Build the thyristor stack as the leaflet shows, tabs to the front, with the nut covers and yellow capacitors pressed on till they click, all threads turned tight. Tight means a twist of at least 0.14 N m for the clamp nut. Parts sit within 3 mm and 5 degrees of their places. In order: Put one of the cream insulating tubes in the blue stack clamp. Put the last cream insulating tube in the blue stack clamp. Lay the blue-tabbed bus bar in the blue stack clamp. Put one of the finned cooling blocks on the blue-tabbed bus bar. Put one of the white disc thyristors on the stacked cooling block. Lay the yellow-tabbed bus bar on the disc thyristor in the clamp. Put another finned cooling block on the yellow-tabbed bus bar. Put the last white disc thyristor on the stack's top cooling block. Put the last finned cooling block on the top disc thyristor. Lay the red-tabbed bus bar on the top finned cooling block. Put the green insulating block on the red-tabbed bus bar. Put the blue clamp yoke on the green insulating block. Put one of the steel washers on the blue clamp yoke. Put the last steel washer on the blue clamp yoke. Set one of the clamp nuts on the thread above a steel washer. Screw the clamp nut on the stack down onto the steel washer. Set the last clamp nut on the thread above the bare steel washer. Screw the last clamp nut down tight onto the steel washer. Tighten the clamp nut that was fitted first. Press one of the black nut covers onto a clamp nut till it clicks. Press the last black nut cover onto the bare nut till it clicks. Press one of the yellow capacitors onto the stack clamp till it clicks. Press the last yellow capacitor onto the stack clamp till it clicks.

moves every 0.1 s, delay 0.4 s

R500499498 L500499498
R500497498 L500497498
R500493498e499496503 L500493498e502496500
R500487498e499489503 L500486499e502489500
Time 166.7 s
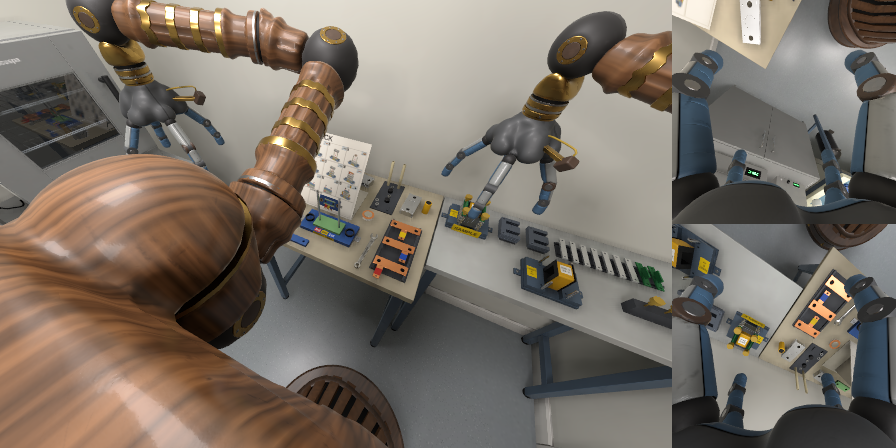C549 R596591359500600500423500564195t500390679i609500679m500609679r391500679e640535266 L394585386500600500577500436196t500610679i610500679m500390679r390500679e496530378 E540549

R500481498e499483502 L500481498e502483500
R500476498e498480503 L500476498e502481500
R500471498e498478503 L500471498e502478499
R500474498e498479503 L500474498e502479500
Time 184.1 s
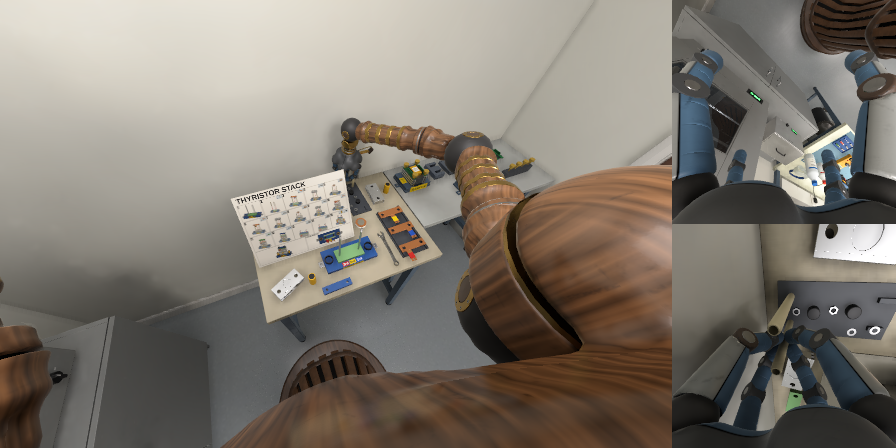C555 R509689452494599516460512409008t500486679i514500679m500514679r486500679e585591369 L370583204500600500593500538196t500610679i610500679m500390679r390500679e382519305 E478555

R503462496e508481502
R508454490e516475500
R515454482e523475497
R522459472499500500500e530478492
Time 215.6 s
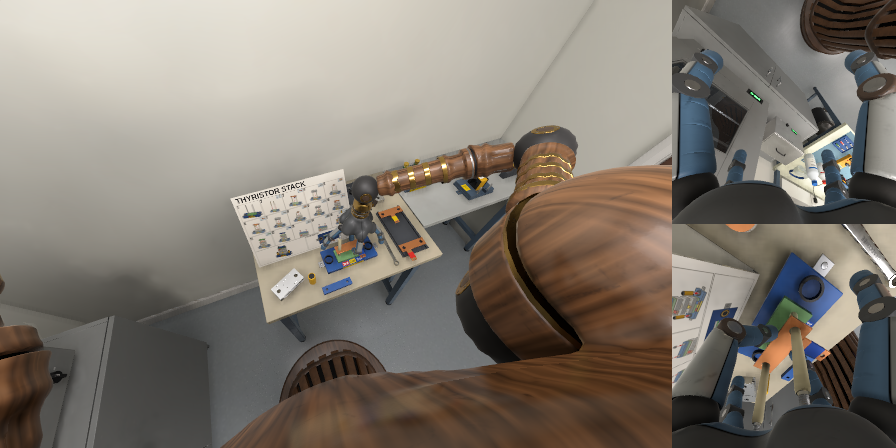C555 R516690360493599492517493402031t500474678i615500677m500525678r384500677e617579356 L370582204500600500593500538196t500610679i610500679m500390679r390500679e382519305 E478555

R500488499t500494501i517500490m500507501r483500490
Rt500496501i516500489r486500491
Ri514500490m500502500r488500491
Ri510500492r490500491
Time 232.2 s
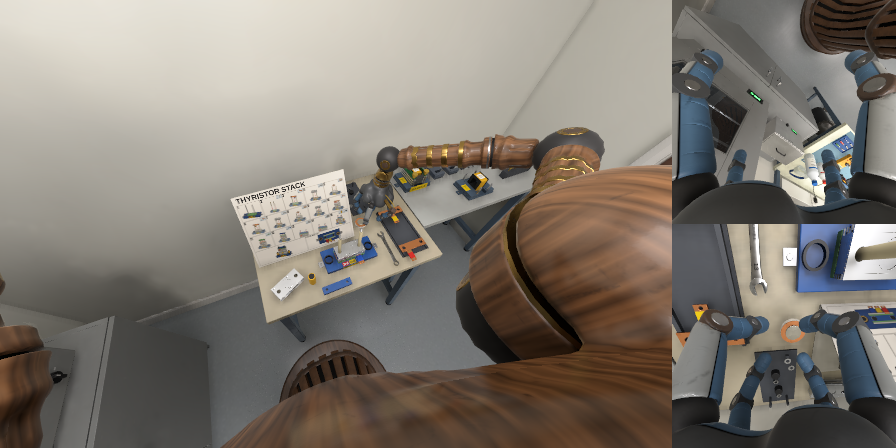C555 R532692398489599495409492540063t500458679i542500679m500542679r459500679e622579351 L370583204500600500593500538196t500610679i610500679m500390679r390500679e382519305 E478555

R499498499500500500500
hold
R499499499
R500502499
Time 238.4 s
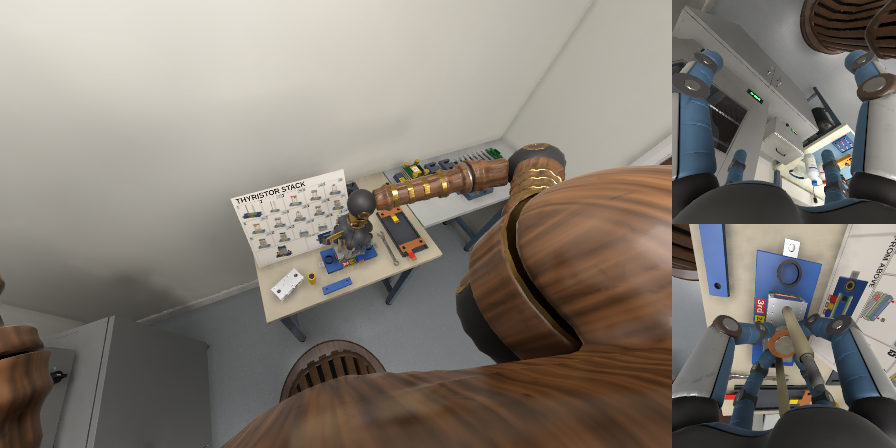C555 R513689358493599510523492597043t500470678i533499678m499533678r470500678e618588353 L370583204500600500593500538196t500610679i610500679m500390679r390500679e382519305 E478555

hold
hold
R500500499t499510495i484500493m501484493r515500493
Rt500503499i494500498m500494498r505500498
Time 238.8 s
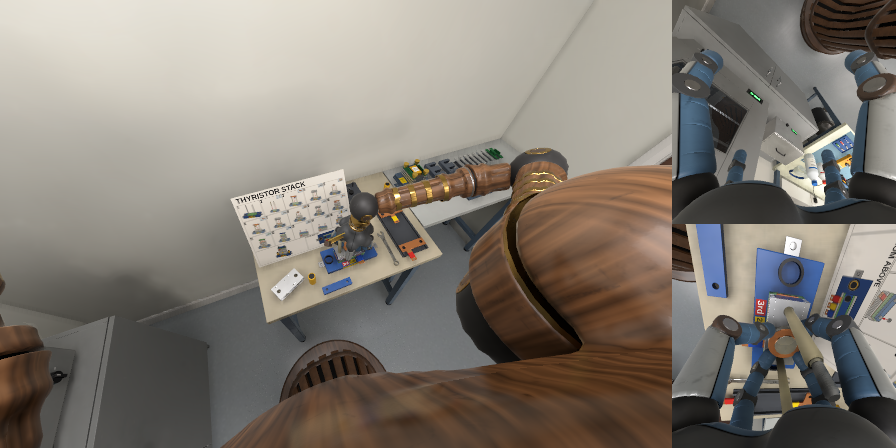C555 R513691358492599511523491597043t500470678i533499678m499533678r470500678e618590351 L370582204500600500593500538196t500610679i610500679m500390679r390500679e382519305 E478555

Rt500499500i501500500m500501500r499500500
Rt500499500i501500500m500501500r499500500
Rt500498500i501500500m500502500r498500500
Rt500498499i501500499m500502499r497500500
Rt500493500i505500500m500505500r492500501
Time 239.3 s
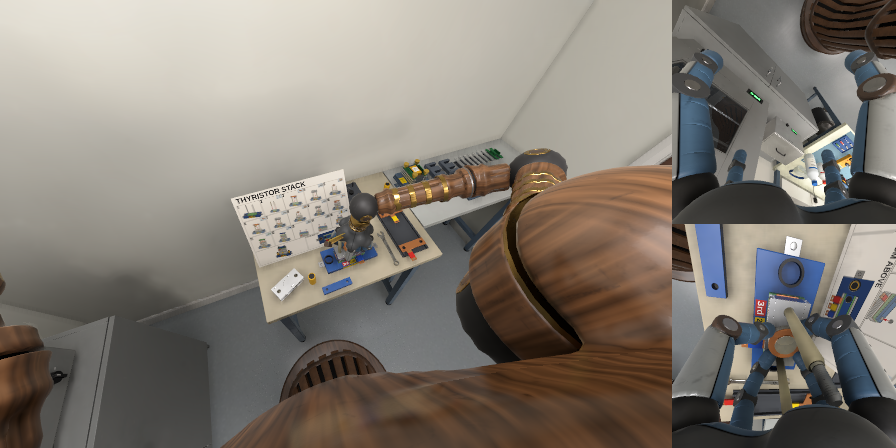C555 R513691358492599511523491597045t500469678i534499679m500534679r469500678e618590351 L370583204500600500593500538196t500610679i610500679m500390679r390500679e382519306 E478555

Rt500491500i508501500m500506500r489500501
Ri506501500r488500501
Ri502500500m500502500r488500501
hold
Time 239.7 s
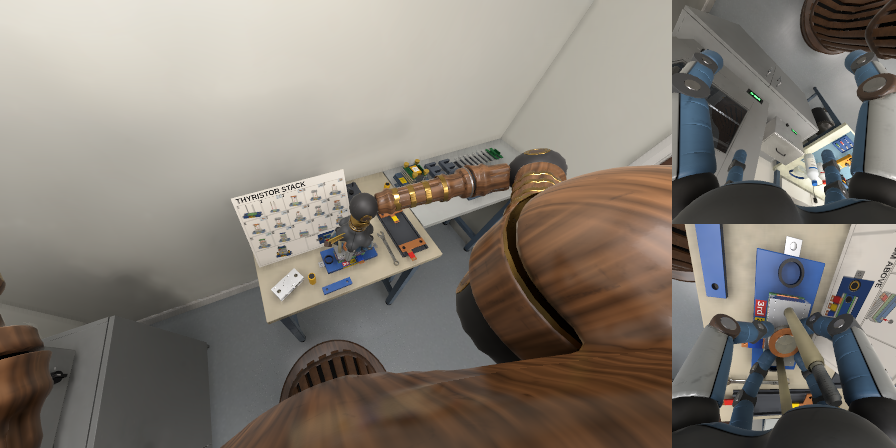C555 R513691358492599511523491597050t500467678i536499678m500536678r468500678e619590351 L370583204500600500593500538196t500610679i610500679m500390679r390500679e382519306 E478555

Rr492500502
hold
hold
R500484499t500497500i503500500m500503500r491500502
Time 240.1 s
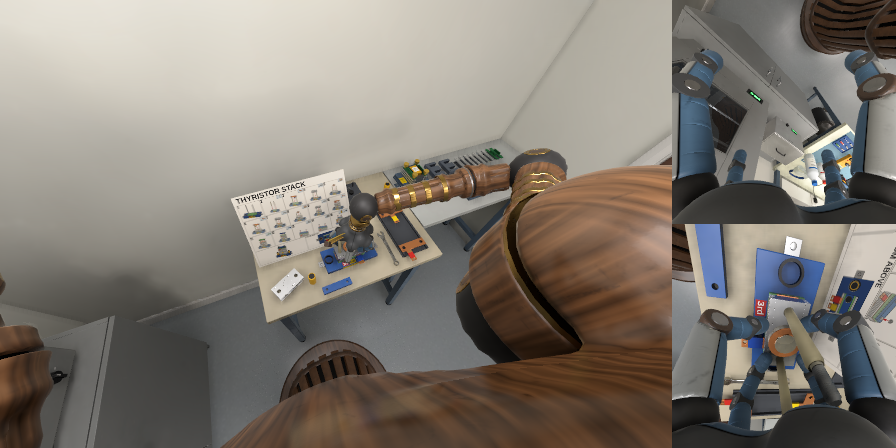C555 R513691358492599511523491597063t500458678i542500678m500542679r458500677e618590352 L370583204500600500593500538196t500610679i610500679m500390679r390500679e382519306 E478555

R500466499t500497501r491500503e503479504
R500453499r500500501e504469505
R500447499r505500499e503466505
R500444499e503464504
R502445501499501500500e504464501
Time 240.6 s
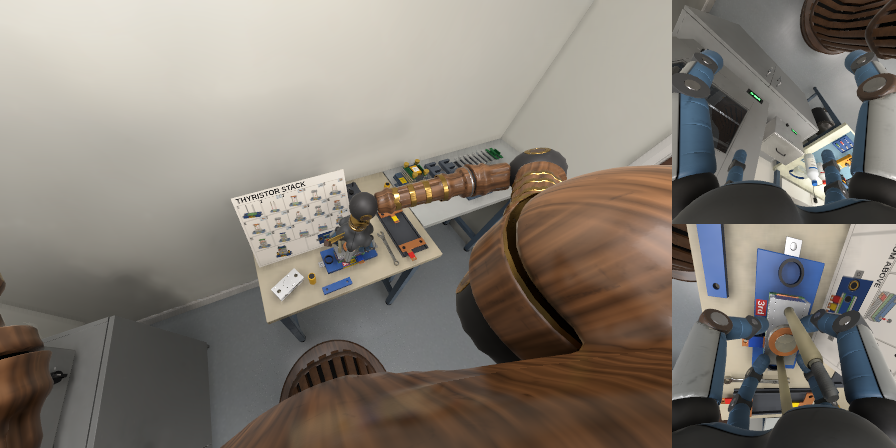C555 R513687358492599511523491597066t500457678i543500679m500543679r451500679e619586352 L370582204500600500593500538196t500610679i610500679m500390679r390500679e382519305 E478555

R510455511498502499500
R520469522498503499500r501500500
R529489531498503499500
R535507537498503499500e520496482
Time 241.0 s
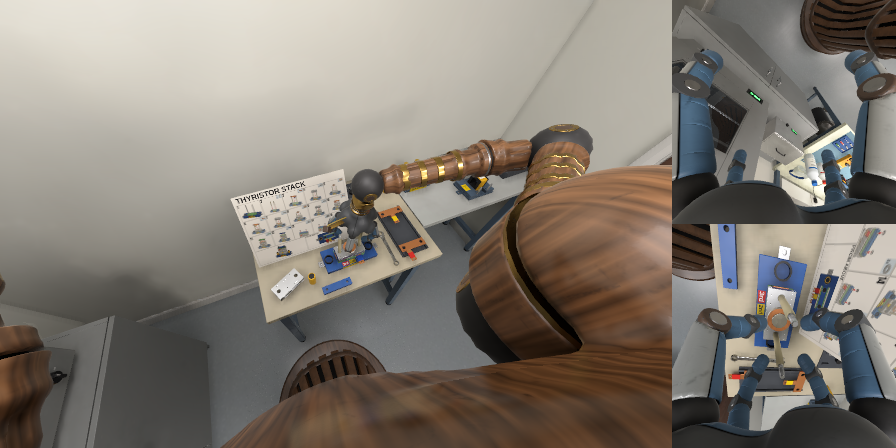C555 R514664358492599511523491597069t500455679i545500679m500544679r454500679e622570353 L370582204500600500593500538196t500610679i610500679m500390679r390500679e382519305 E478555

R536520538498503499500e516502485
R535524537498503499500
R533527535499503498500
R532528534499503498500
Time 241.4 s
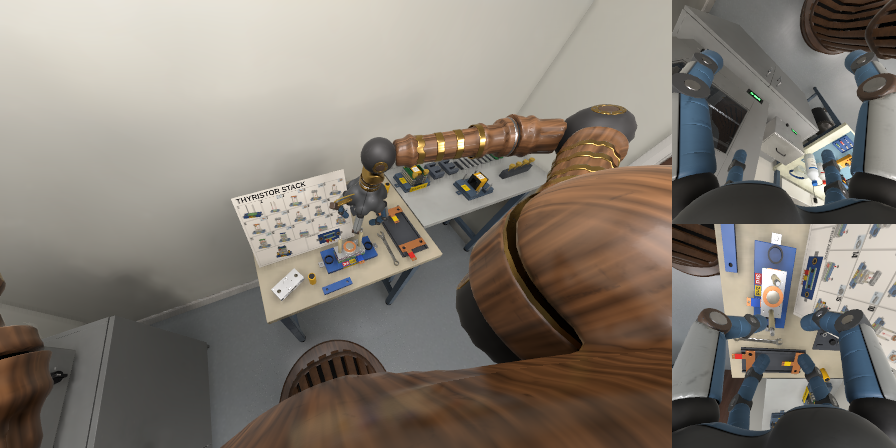C555 R523654369493599508527494596069t500455679i545500679m500544679r455500679e630564346 L370583204500600500593500538196t500610679i610500679m500390679r390500679e382519306 E478555

R531530532499503498500e502514497
R530530533499503498500e499513500
R530531532499503499500e496515502
R530533532499503499500e495517503
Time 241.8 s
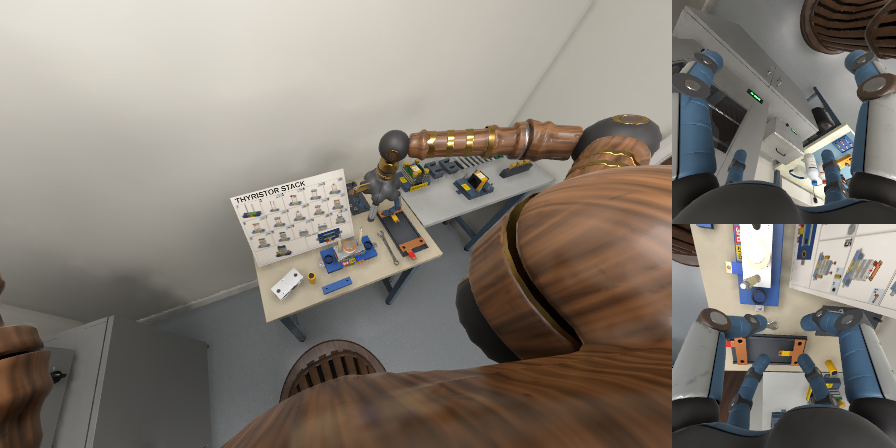C555 R538665385496600505531497595069t500455679i545500679m500544679r455500679e634568341 L370582204500600500593500538196t500610679i610500679m500390679r390500679e382519305 E478555

R529534532499503498500e493518505
R527533530499503498500e490520507
R522530524500503498500e490519506
R516526517e490516506
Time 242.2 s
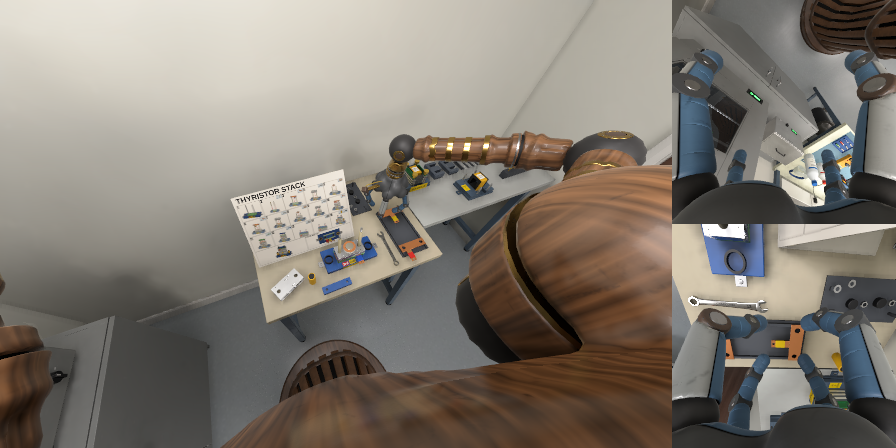C555 R551679400497600502535499594069t500455679i545500679m500544679r455500679e633575341 L370583204500600500593500538196t500610679i610500679m500390679r390500679e382519305 E478555

R507515508501501499500
R501504501
hold
hold
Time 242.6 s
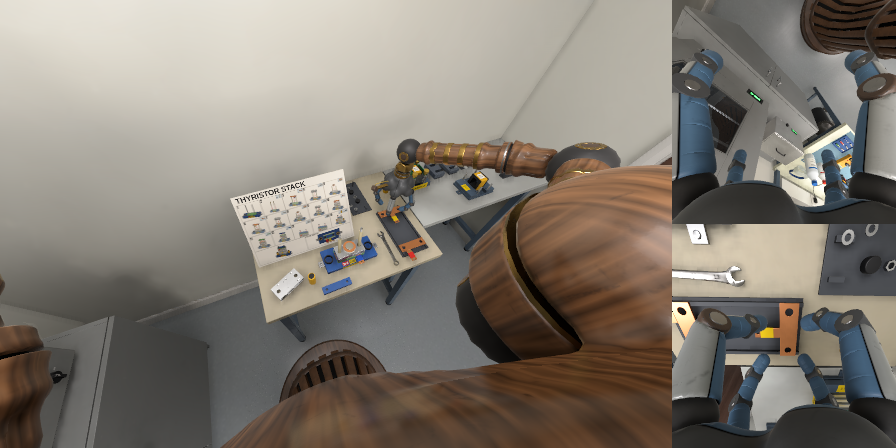C555 R562694412499600500539501592069t500455679i545500679m500544679r455500679e630583343 L370582204500600500593500538196t500610679i610500679m500390679r390500679e382519305 E478555

hold
hold
R499511499
R498523499
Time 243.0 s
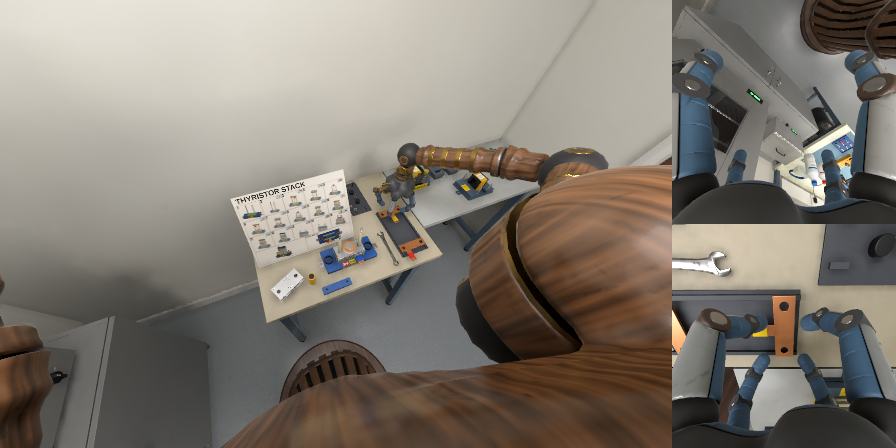C555 R564697414500600500540500592069t500455679i545500679m500544679r455500679e629584343 L370583204500600500593500538196t500610679i610500679m500390679r390500679e382519305 E478555

R498523498
R499514499
R500506499
hold
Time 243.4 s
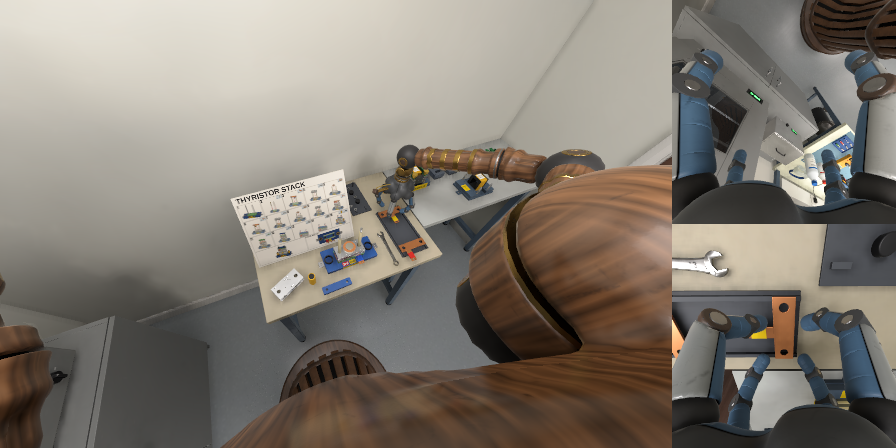C555 R563702414500600500540500592069t500455679i545500679m500544679r455500679e628587344 L370583204500600500593500538196t500610679i610500679m500390679r390500679e382519305 E478555

hold
Rt500499500
Rt500503500i498500500m500498500r502500500
Rt500509500i492500500m500492500r508500500
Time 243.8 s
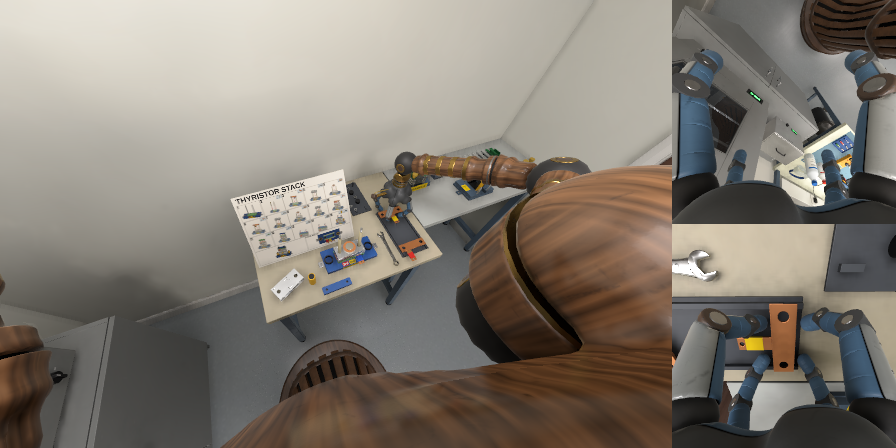C555 R563706414500600500540500592069t500456679i545500679m500544679r455500679e627590344 L370583204500600500593500538196t500610679i610500679m500390679r390500679e382519305 E478555

Rt500512500i489500500m500489500r511500500
Rt500512500i488500500m500488500r512500500
Rt500503500i488500500m500488500r512500500
R501500499t500503498i496500498m500496498r503500498
Rt500509495i488499494m499489494r511501494
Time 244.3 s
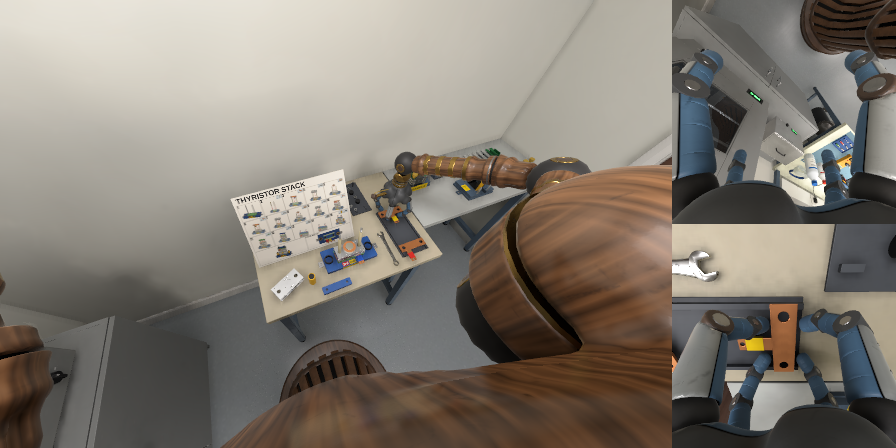C555 R563706414500600500540500592055t500463679i538500679m500538679r461500679e627590344 L370583204500600500593500538196t500610679i610500679m500390679r390500679e382519305 E478555

Rt500516492i481499490m498483490r518502490
R500499499t500516493i479498490m498480490r520502490
R500493499i481495490m497482491r518504491e498495504
R499484499i482491491m495484492e500489504
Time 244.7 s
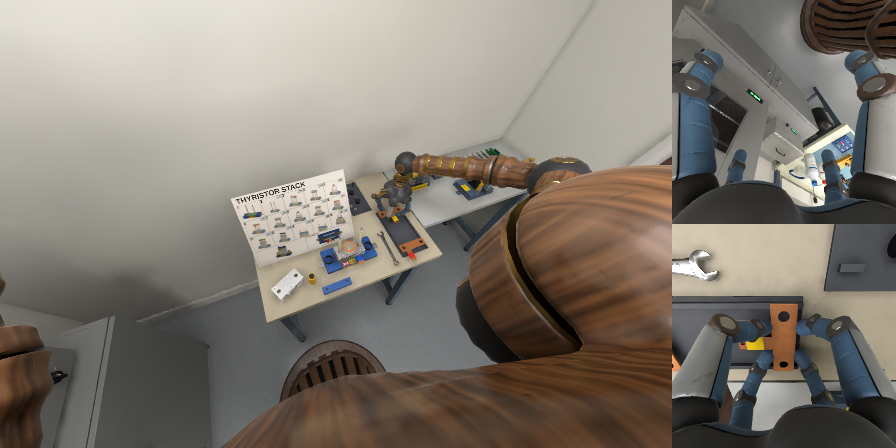C555 R563706414500600500540500592048t500466679i534501679m501534679r466499679e627590344 L370583204500600500593500538196t500610679i610500679m500390679r390500679e382519305 E478555

R499474499i483490492m494484493r516507493e502485503
R499470498e503484502
R500479498i483488492r516508493
R499492499
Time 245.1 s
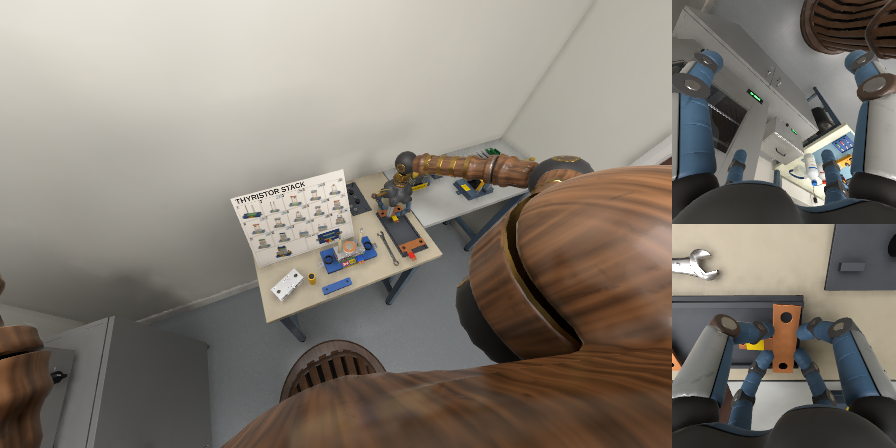C555 R563703414500600500540500592042t500469678i531505677m503530676r469496677e628587344 L370582204500600500593500538196t500610679i610500679m500390679r390500679e382519305 E478555

Ri483487492m493485493r516509493
hold
R499497498i483486491m492485493r516510492
R495486492
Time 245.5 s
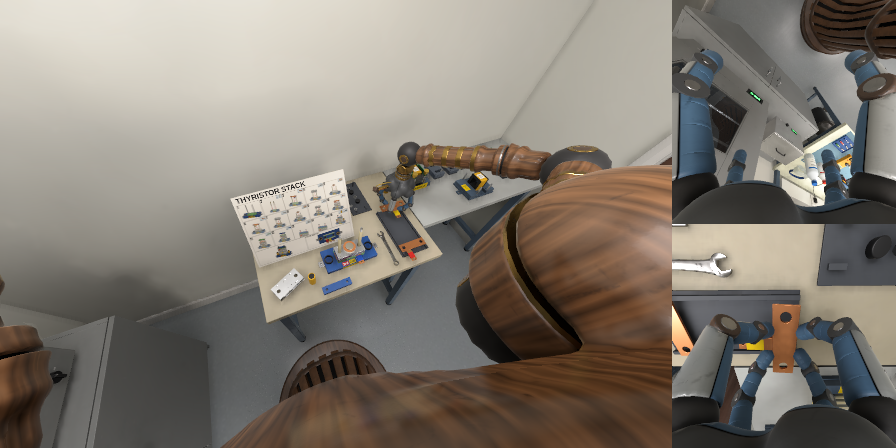C555 R563695414500600500540500592042t500468678i531504677m503530677r469497677e630583344 L370582204500600500593500538196t500610679i610500679m500390679r390500679e382519305 E478555

R489473486i483485491m491485493r516510492
R481466479499499500500
R474465472m490485493r516511492e500482503
R471467469e498481505
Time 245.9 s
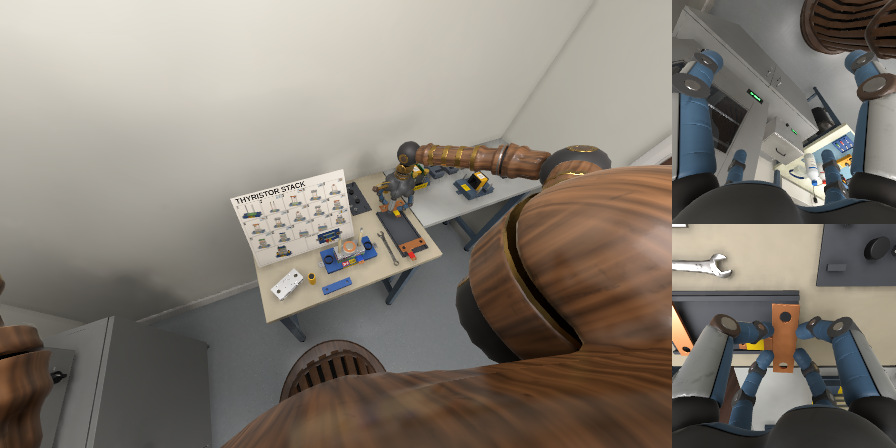C555 R562693412500600500540500592042t500468678i532503677m503530677r469497677e630582343 L370582204500600500593500538196t500610679i610500679m500390679r390500679e382519305 E478555

R470468468499499500500e496484506
R470470467m489485493r516512492e496485506
R469470466e493486508
R469471466498500500500e492489509
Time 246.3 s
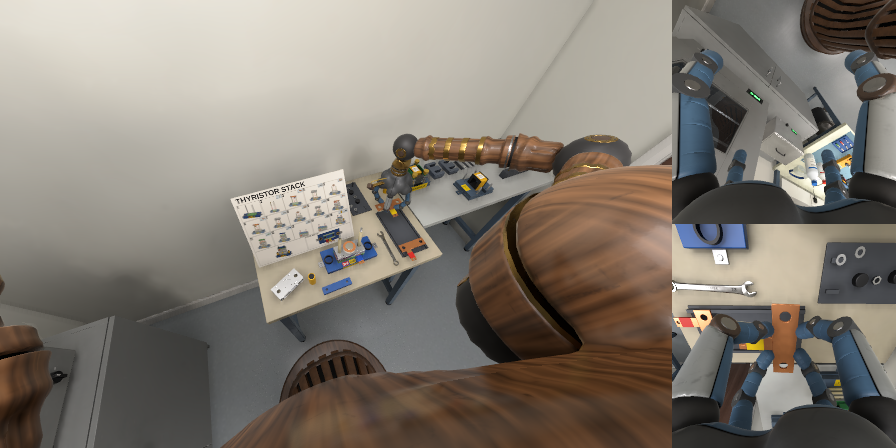C555 R553679402500600500539500592042t500468678i532503677m503530677r469497677e632574343 L370583204500600500593500538196t500610679i610500679m500390679r390500679e382519305 E478555

R468472466498499500500m487485493r516513492e490489511
R468474465e487488513
R467476464e486491514
R467478464499499500500e483494516
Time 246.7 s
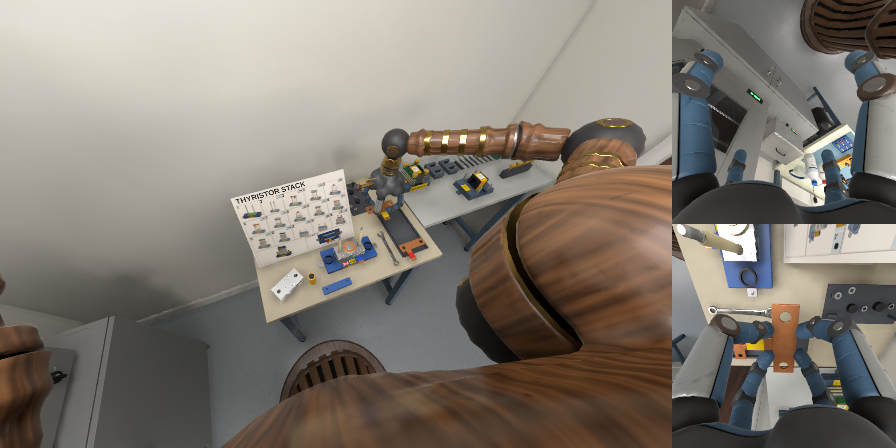C555 R540666388500600499538501592043t500468678i532503677m503531677r469498677e630567345 L370583204500600500593500538196t500610679i610500679m500390679r390500679e382519305 E478555

R466482463e481496517
R466492463498499501500t501514493m486484492r517514491e476502519
R469503466
R480514477
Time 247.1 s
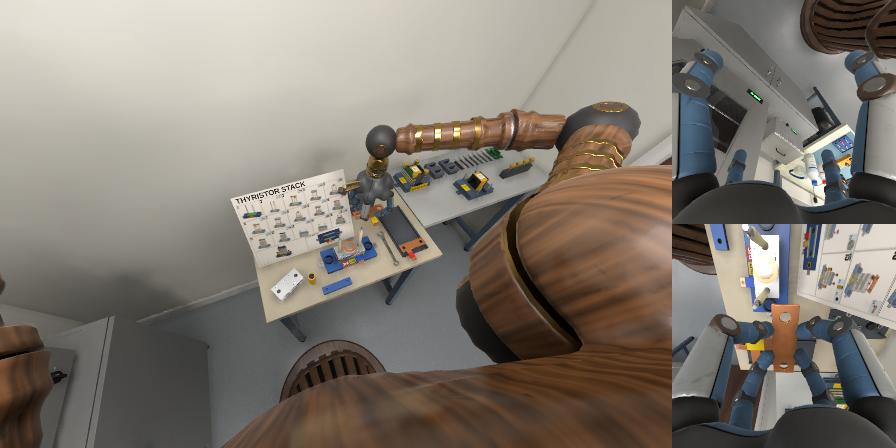C555 R526656373501600498537501593043t500468678i532503677m503531677r469498677e625562351 L370582204500600500593500538196t500610679i610500679m500390679r390500679e382519305 E478555

R491519489
R497514495
hold
hold
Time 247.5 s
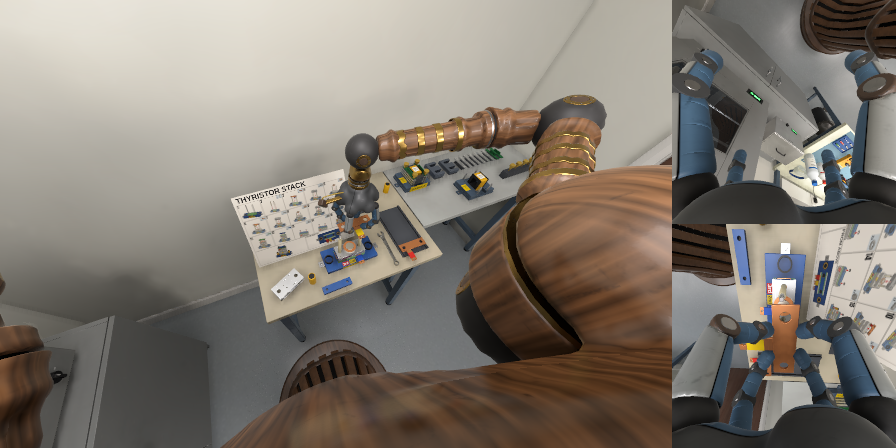C555 R514657359500600497536503593043t500468678i532503677m503531677r469498677e616565358 L370582204500600500593500538196t500610679i610500679m500390679r390500679e382519305 E478555

hold
R500501499
R501504499501501499500
R501509499
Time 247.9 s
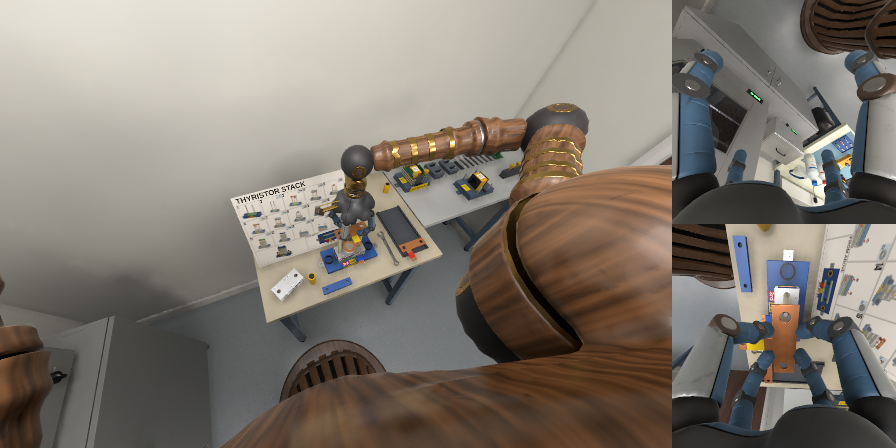C555 R513661358500600497536503593043t500468678i532503677m503531677r469498677e615568358 L370582204500600500593500538196t500610679i610500679m500390679r390500679e382519305 E478555

R500513499e496508502
R500515499e498509501
R500516499e498510501
R501518498e496511501
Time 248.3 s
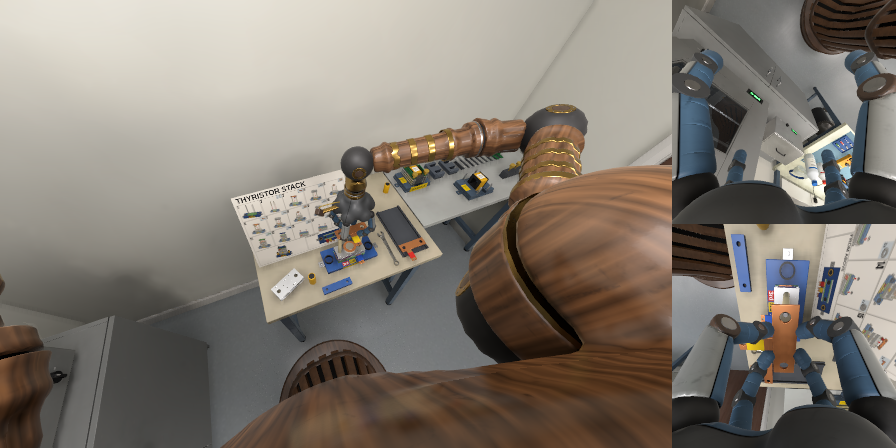C555 R513663358501600497537502593043t500468678i532503677m503531677r469498677e614570358 L370582204500600500593500538196t500610679i610500679m500390679r390500679e382519305 E478555

R500521498e496513501
R500524499e498515500
R501526499e496516500
R500527499e497519499
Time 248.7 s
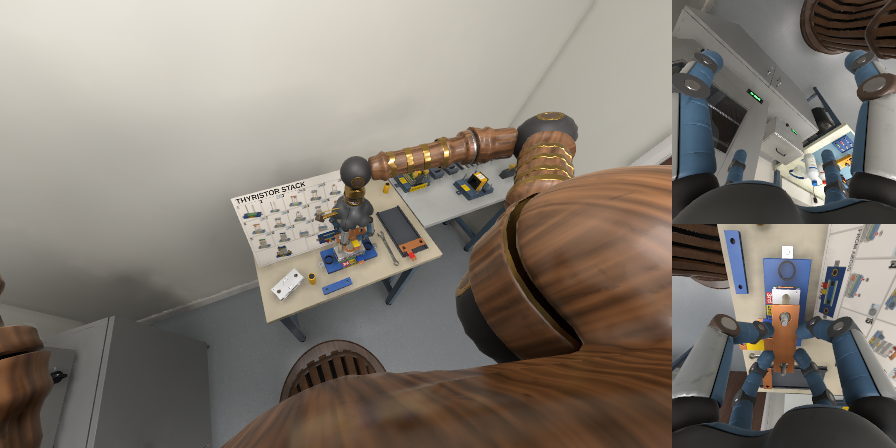C555 R513671358501600497537502593043t500468678i532503677m503531677r469498677e613574359 L370582204500600500593500538196t500610679i610500679m500390679r390500679e382519305 E478555

R500526499e496518499
R500521499t501514494i482485491r516513492e496513500
R501515499t501514494e497509500
R500507499t501514493e499505500
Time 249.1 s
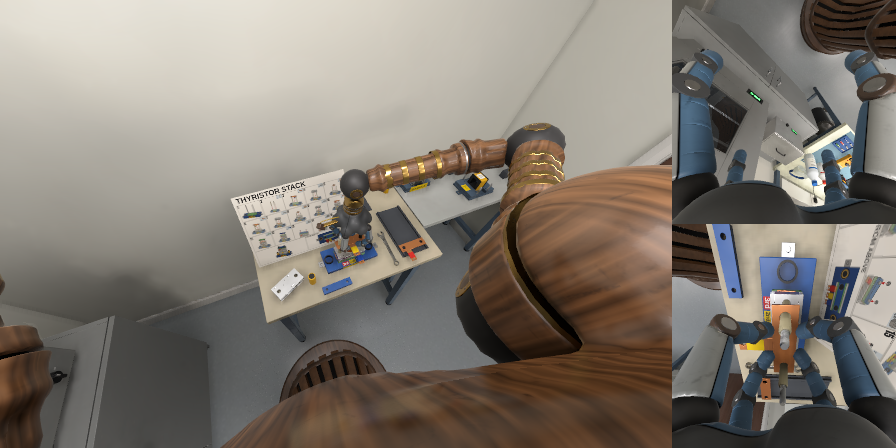C555 R513682358501600497537502593043t500468678i532503677m503531677r469498677e612581358 L370582204500600500593500538196t500610679i610500679m500390679r390500679e382519305 E478555

R500501498t501514493e499502500
Rt501514493e499502500
Rt501514493
Rt501511495i486494493m495487494r513505494
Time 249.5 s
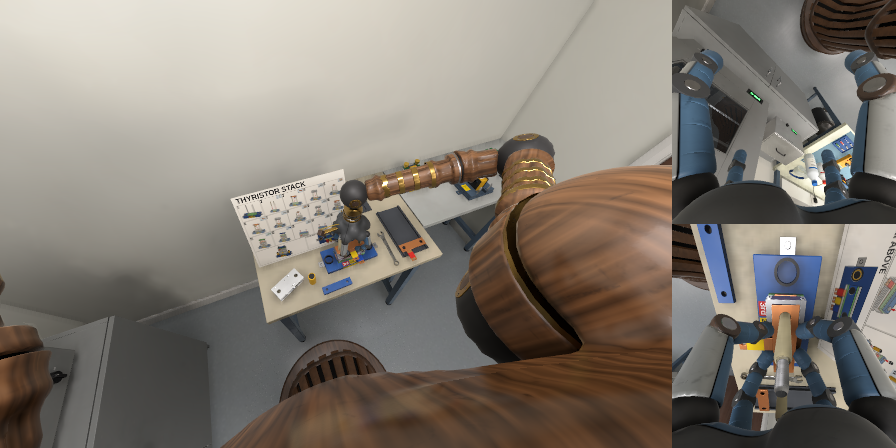C555 R513690359501600497537502593043t500468678i532503677m503531677r469498677e611585358 L370582204500600500593500538196t500610679i610500679m500390679r390500679e382519305 E478555

Rt500504498i495496498m496496498r504504498
R500498499t500499500i500499500m500501500r499500500
R500497499t500498500i501499500m500501500r499501500
R500494499t500498500i502499500m500502500r498501500
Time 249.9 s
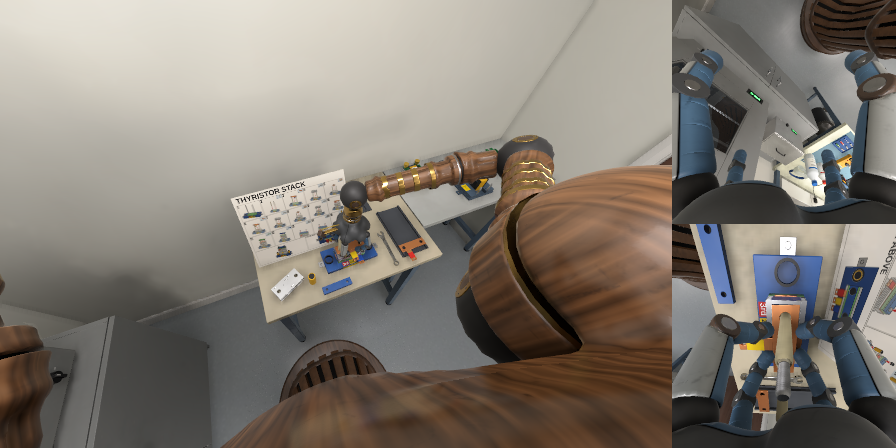C555 R513690358501600498537502593043t500469678i532504677m503531677r469498677e611586358 L370583204500600500593500538196t500610679i610500679m500390679r390500679e382519305 E478555

R500481499t500498500i502499500m499502500r498501500e500487503
R497469497500499500500t500494500i506498500m499506500r494501500e500480505
R486466491500496500500t500488500i512498501m498512501r488501501e489484510
R472471483500494500500t500484500i517497501m498517501r483501501e475490517
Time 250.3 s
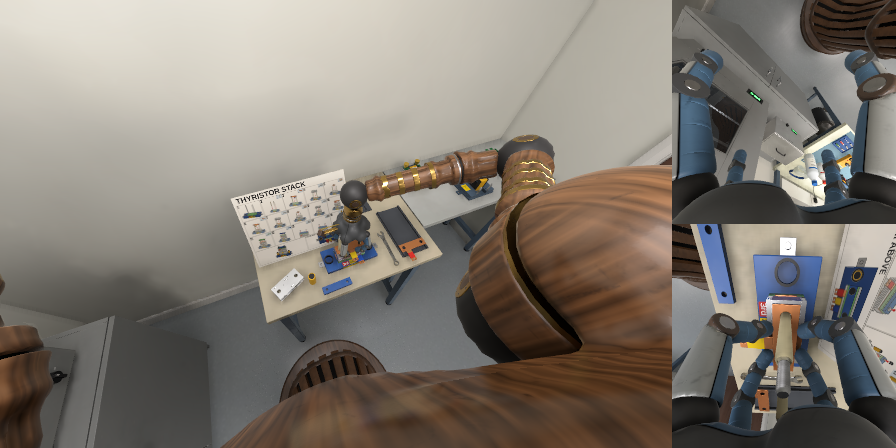C555 R513689358500600498537502593047t500466678i534504678m504533677r467498678e611585358 L370582204500600500593500538196t500610679i610500679m500390679r390500679e382519305 E478555

R460483477500492500500t500482500i519498501m498519501r481501501e460498523
R453496473501491500500t500485500i516498500m499517500r484501500e449509524
R451504471501491500500i510499500m499511500e444515522
R452507472500492500500e443516518
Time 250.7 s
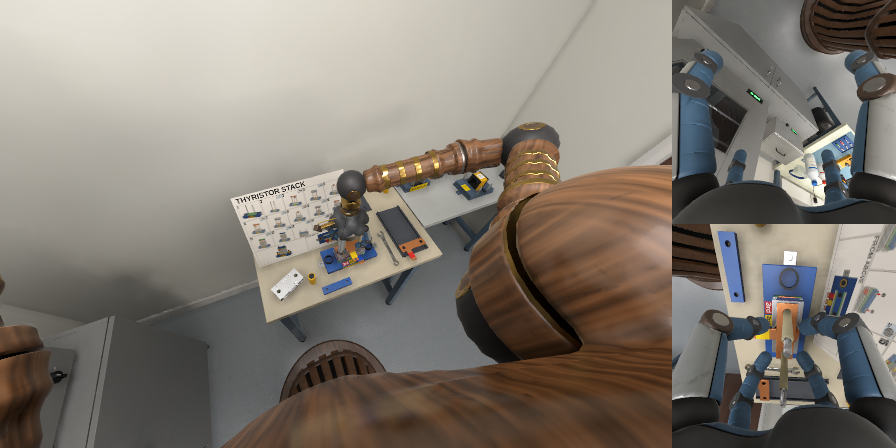C555 R506676355500600498532502595070t500454678i545502678m502544678r455499678e607579362 L370582204500600500593500538196t500610679i610500679m500390679r390500679e382519306 E478555

R453509472500492501500e443518513
R453511472501491501500e442517510
R454514472501491501500e442518506
R455516473500491501500e443517502
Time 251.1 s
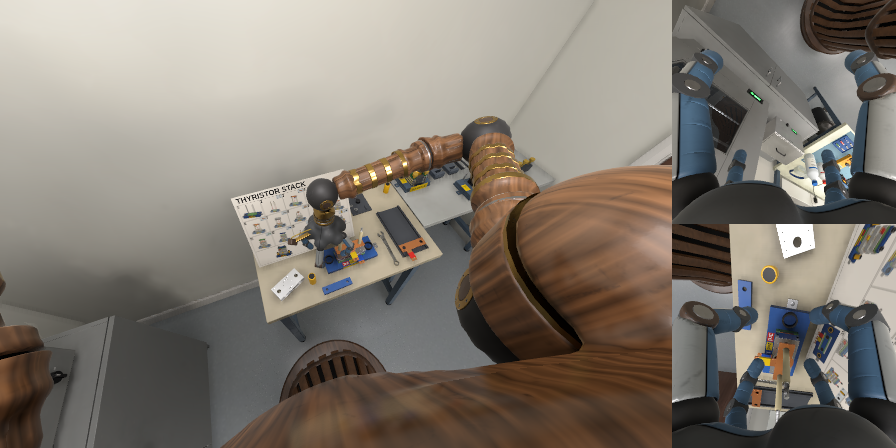C555 R486676343501600498520501598101t500439678i560500679m500560678r440500678e584583371 L370582204500600500593500538196t500610679i610500679m500390679r390500679e382519305 E478555

R456520474500492501500e446519498
R460523476501492501500e450519495
R471526482501493501500e464517494
R484525489500495501500e479514494
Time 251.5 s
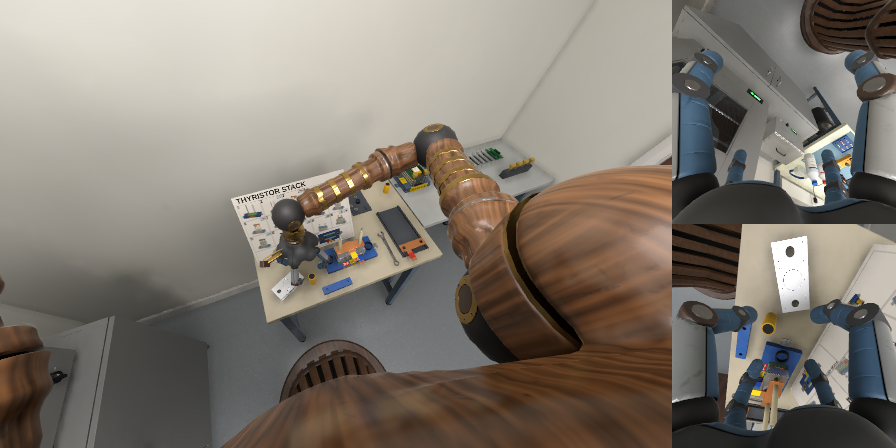C555 R466682331501600499506501600102t500439678i560500679m500561678r440500678e558591374 L370583204500600500593500538196t500610679i610500679m500390679r390500679e382519305 E478555

R494515495500497501500e493510496
Re500504499
R502500500
hold
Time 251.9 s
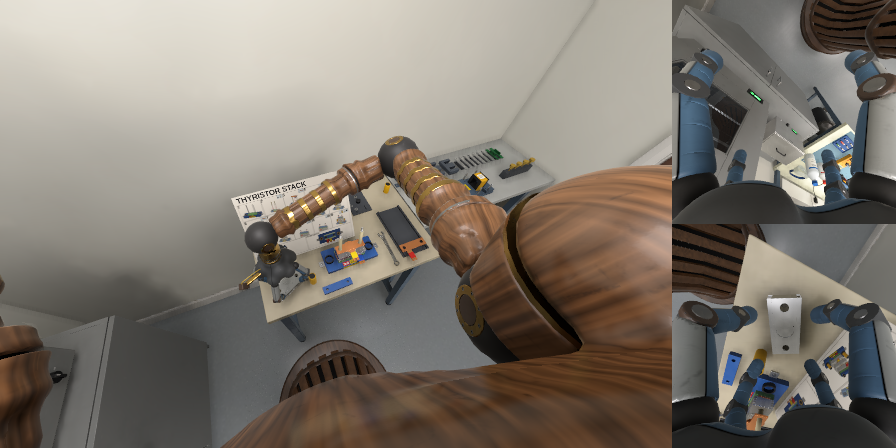C555 R453693324501600500496500600102t500439678i560500679m500561678r440500678e541598372 L370583204500600500593500538196t500610679i610500679m500390679r390500679e383519305 E478555

hold
hold
R502499500
hold
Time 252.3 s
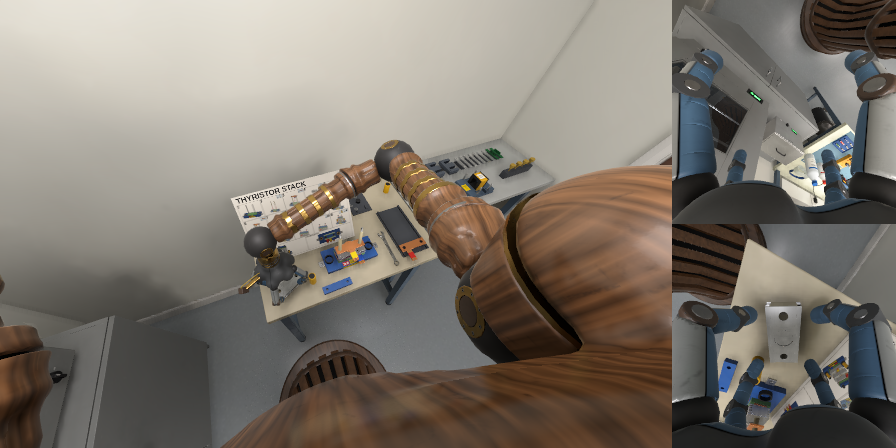C555 R452695323501600500495500600102t500439678i560500679m500561678r440500678e540599371 L370582204500600500593500538196t500610679i610500679m500390679r390500679e382519305 E478555

hold
hold
hold
R501512499
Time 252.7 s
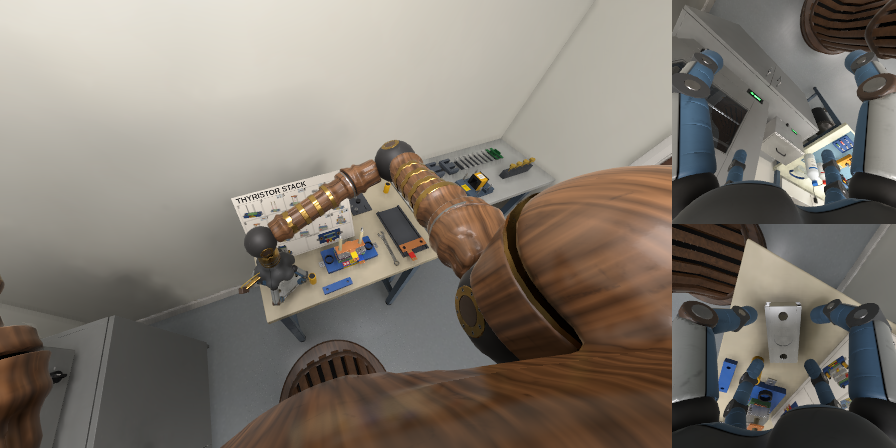C555 R452694323501600500495500600102t500439678i560500679m500561678r440500678e541599371 L370582204500600500593500538196t500610679i610500679m500390679r390500679e383519305 E478555

R502524499
R502523499500499501500e500510496
R502515499
R501507500
hold
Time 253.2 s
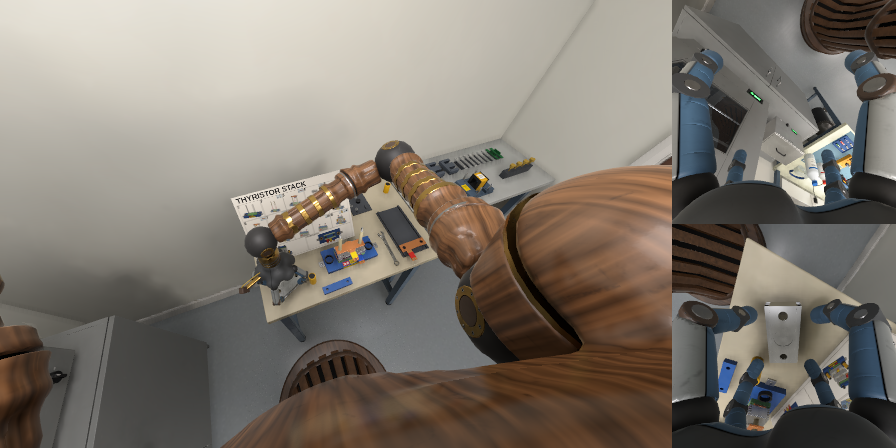C555 R452698323501600500495500600102t500439678i560500679m500561678r440500678e541602370 L370582204500600500593500538196t500610679i610500679m500390679r390500679e382519305 E478555

hold
hold
Rt500505500i495500500m500495500r505500500
Rt500510500i489500500m500490500r511500500
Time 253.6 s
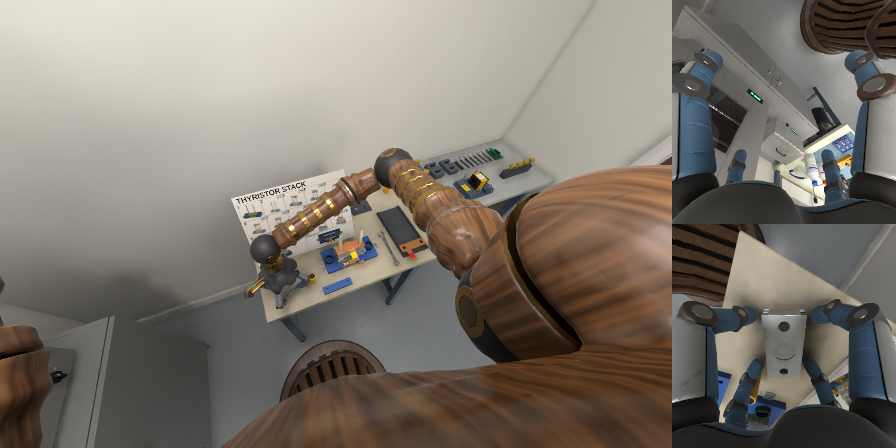C555 R452704323500600500494500600102t500439678i560500679m500561678r440500678e541604370 L370583204500600500593500538196t500610679i610500679m500390679r390500679e382519305 E478555

Rt500511500i488500500m500489500r511500500
Rt500511500i488500500m500489500r511500500
Rt500500501i497500500m500489500r499500500
Rt500503499i494499498m499496499r505501499
Rt500511496i483499494m499486495r517501495
Rt500520493i473498490m498477491r528502490
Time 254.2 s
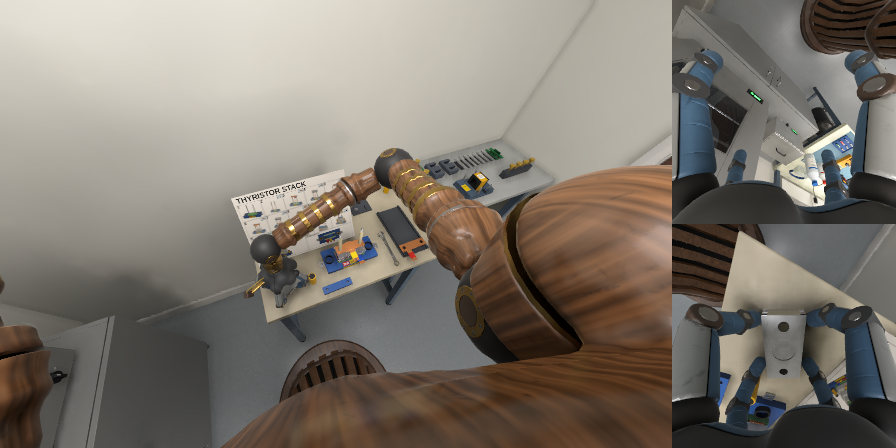C555 R452704323500600500494500600083t500448679i551500679m500552678r448499679e541603370 L370583204500600500593500538196t500610679i610500679m500390679r390500679e382519305 E478555

R502492499t500521493i471497489m498474490r529502489
R501478499t500518493i473494489m496475490r525505490
R501463500500501500500i474491489r523507491e501481507
R501452500i474490490m494477491r522509492e500475508
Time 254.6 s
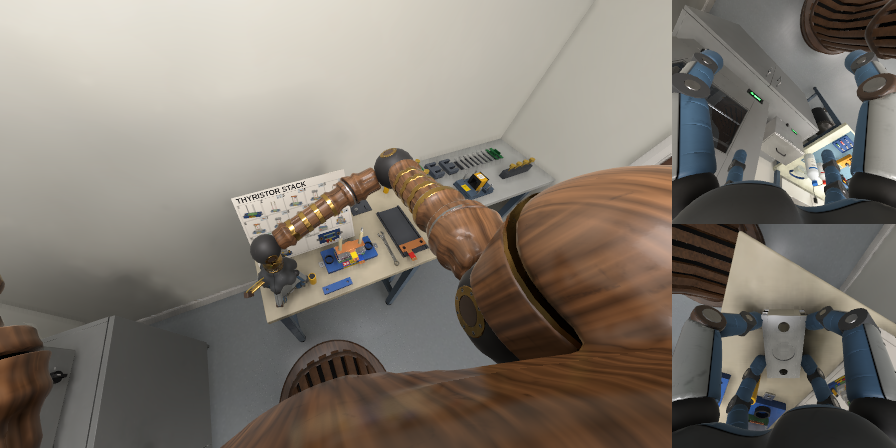C555 R452704323500600500494500600076t500451678i547503678m503547678r453497678e541604370 L370583204500600500593500538196t500610679i610500679m500390679r390500679e383519305 E478555

R505448501500503500500i474489490m493477491r522510491e505474508
R511449504500506500500e512475508
R519453510500507499500i474487489r522511491e522476508
R527458515500508499500e530477506
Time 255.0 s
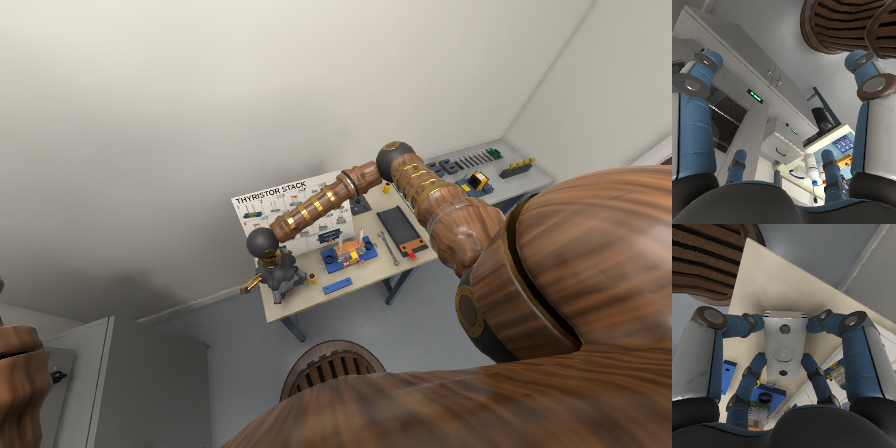C555 R452690323500600500495500600072t500453677i546505678m504545677r455495677e542597372 L370583204500600500593500538196t500610679i610500679m500390679r390500679e382519305 E478555

R533464518500508500500i474486489m492477491r522512491e539478504
R537469520500508500500e546479502
R539473522500508499500i474484489m491477491r522514491
R540477523500508499500
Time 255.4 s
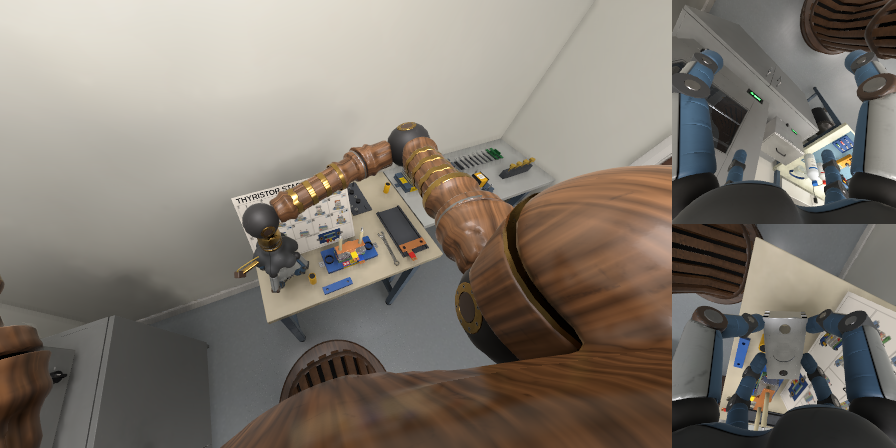C555 R460670328500600500505500600072t500453677i546505678m504545677r455495677e551586375 L370583204500600500593500538196t500610679i610500679m500390679r390500679e383519305 E478555

R542480523500507499500e551485492
R543481523500507499500i474482489m490477491r522515491e552484489
R543484524500508499500e551484486
R543486524500508499500i474481489m489477491r522516491e550485483
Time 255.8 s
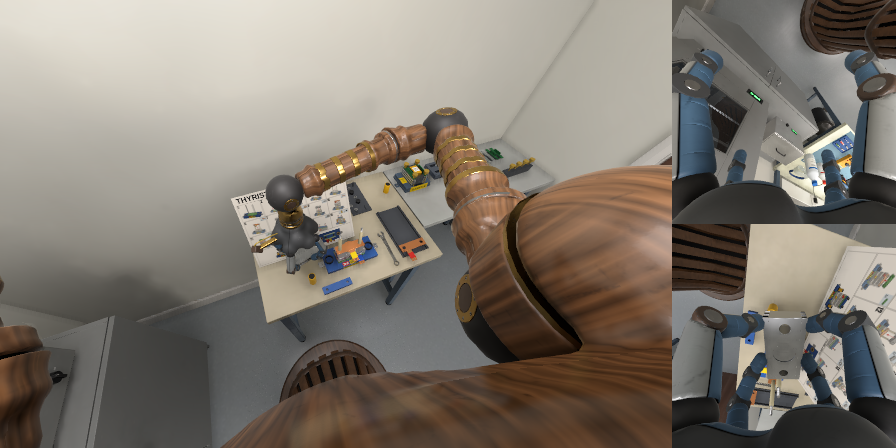C555 R476659337499600500517500598072t500453678i546504678m504545677r455496677e572578375 L370583204500600500593500538196t500610679i610500679m500390679r390500679e382519305 E478555

R544490524500508499500e550490479
R544496524500508499500m488477491r522517491e547493477
R537505520500507499500e537498480
R524514513501505499500m487477491r522518491e522505487
